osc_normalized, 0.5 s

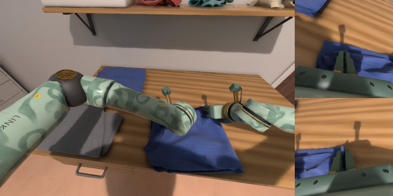R 547 -285 817, 69 7 -72, 11 -99 0, 10. L 539 -85 809, 69 0 -73, 0 -100 0, 5. Base. Head 0 45. Camera 228 0 1205, 71 0 -71, 0 -100 0

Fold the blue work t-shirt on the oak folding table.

[0.048, 0.004, -0.136, -0.018, 0.059, -0.001, 0.90, 0.046, 0.023, -0.145, 0.004, 0.055, 0.005, 0.50, 0.000, 0.000, 0.000, 0.000, 0.000]
